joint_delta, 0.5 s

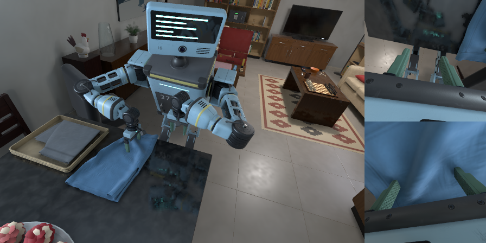R joints 98 46 -100 133 -115 82 1, 331 -171 798, 1 0 -100, 100 -2 1, 110. L joints 109 27 -80 137 -84 97 111, 279 82 950, -10 0 -99, 2 -100 0, 60. Torso joints 411. Base. Camera 1036 297 1610, -77 -20 -60, -32 94 10

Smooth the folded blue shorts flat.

R487503495530480509535501 B500500500
